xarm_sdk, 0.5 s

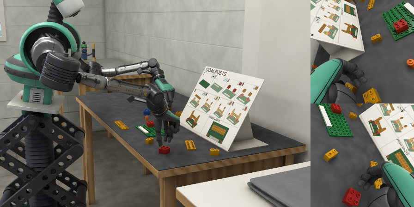R 459 -279 50, 0 -1 -100, 62 78 0, 38, tips 15 21 124, 23 74 125, 6 73 125, -10 40 67, -22 39 59. L 546 241 56, -2 1 -100, -46 89 1, 39, tips 15 -20 124, 24 -74 125, 6 -74 125, -10 -40 65, -21 -39 59. Base. Camera 227 -1587 499, 15 96 -23, 99 -15 0
right.set_servo_cartesian([459.1, -278.5, 49.7, -179.8, 0.5, 141.7])
right.set_gripper_position(336)
right.move_thumb(15.2, 20.6, 124.2)
right.move_index(23.4, 73.8, 125.3)
right.move_middle(6.3, 73.2, 125.2)
right.move_ring(-9.8, 40.1, 66.6)
right.move_little(-21.5, 39.2, 59.3)
left.set_servo_cartesian([546.0, 241.1, 55.6, 179.2, -0.6, -152.4])
left.set_gripper_position(344)
left.move_thumb(15.3, -19.9, 124.3)
left.move_index(23.7, -73.6, 125.2)
left.move_middle(5.9, -73.7, 125.0)
left.move_ring(-9.7, -40.4, 65.5)
left.move_little(-21.1, -39.3, 59.4)
base.move(0.0, 0.0, 0.0)

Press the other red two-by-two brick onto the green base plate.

right.set_servo_cartesian([459.4, -277.9, 44.3, -179.8, 0.5, 141.7])
right.set_gripper_position(337)
right.move_thumb(15.4, 20.2, 124.3)
right.move_index(23.4, 74.0, 125.3)
right.move_middle(6.1, 73.4, 125.3)
right.move_ring(-10.2, 40.2, 66.4)
right.move_little(-21.4, 38.6, 59.3)
left.set_servo_cartesian([547.5, 244.9, 47.3, 179.0, -0.3, -152.0])
left.set_gripper_position(343)
left.move_thumb(15.4, -20.4, 124.3)
left.move_index(23.7, -73.4, 125.2)
left.move_middle(5.8, -73.4, 124.9)
left.move_ring(-9.8, -40.2, 65.4)
left.move_little(-20.8, -39.4, 59.6)
